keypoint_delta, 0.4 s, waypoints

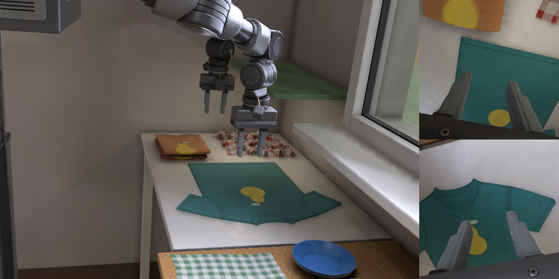R 142 439 1205, 0 100 0, -98 0 -22, 44. L 52 438 1599, 0 100 0, 98 0 21, 44. Base. Camera 1386, 3 32 95, 100 -8 0

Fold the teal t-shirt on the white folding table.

R500598500 L500599500501499500501500499
